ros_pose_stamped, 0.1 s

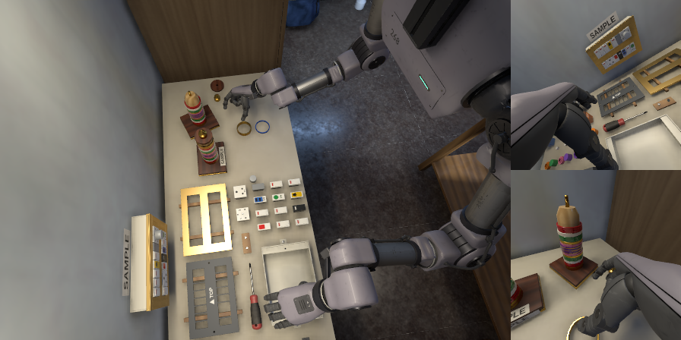R 397 -314 81, 40 29 -87, 50 -87 -6, 49, tips 15 3 124, 24 90 126, 5 44 74, -11 40 66, -27 38 59. L 433 359 258, 0 0 -100, -100 0 0, 96, tips 15 12 123, 26 -105 124, 5 -106 125, -16 -106 122, -40 -102 103. Base. Camera 505 304 1062, -11 -34 -93, -95 30 0
right_pose: {position: {x: 0.3966, y: -0.3139, z: 0.0812}, orientation: {x: -0.937, y: -0.242, z: -0.235, w: 0.091}}
right_gripper: {position: 0.0488}
right_thumb: {thumb_x: 0.0149, thumb_y: 0.0028, thumb_z: 0.1241}
right_index: {index_x: 0.0244, index_y: 0.0898, index_z: 0.1255}
right_middle: {middle_x: 0.0050, middle_y: 0.0436, middle_z: 0.0741}
right_ring: {ring_x: -0.0113, ring_y: 0.0403, ring_z: 0.0656}
right_little: {little_x: -0.0271, little_y: 0.0381, little_z: 0.0591}
left_pose: {position: {x: 0.4332, y: 0.3589, z: 0.2583}, orientation: {x: -0.707, y: 0.707, z: 0.000, w: 0.000}}
left_gripper: {position: 0.0960}
left_thumb: {thumb_x: 0.0150, thumb_y: 0.0120, thumb_z: 0.1231}
left_index: {index_x: 0.0259, index_y: -0.1054, index_z: 0.1244}
left_middle: {middle_x: 0.0050, middle_y: -0.1062, middle_z: 0.1253}
left_ring: {ring_x: -0.0161, ring_y: -0.1063, ring_z: 0.1217}
left_little: {little_x: -0.0397, little_y: -0.1020, little_z: 0.1032}
base: {forward: 0.0000, left: 0.0000, turn_left: 0.000}

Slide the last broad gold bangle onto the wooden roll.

right_pose: {position: {x: 0.3749, y: -0.2850, z: 0.0530}, orientation: {x: -0.948, y: -0.204, z: -0.233, w: 0.070}}
right_gripper: {position: 0.0491}
right_thumb: {thumb_x: 0.0150, thumb_y: 0.0027, thumb_z: 0.1241}
right_index: {index_x: 0.0240, index_y: 0.0893, index_z: 0.1256}
right_middle: {middle_x: 0.0050, middle_y: 0.0437, middle_z: 0.0744}
right_ring: {ring_x: -0.0114, ring_y: 0.0403, ring_z: 0.0657}
right_little: {little_x: -0.0274, little_y: 0.0380, little_z: 0.0592}
left_pose: {position: {x: 0.4331, y: 0.3590, z: 0.2583}, orientation: {x: -0.707, y: 0.707, z: 0.000, w: 0.000}}
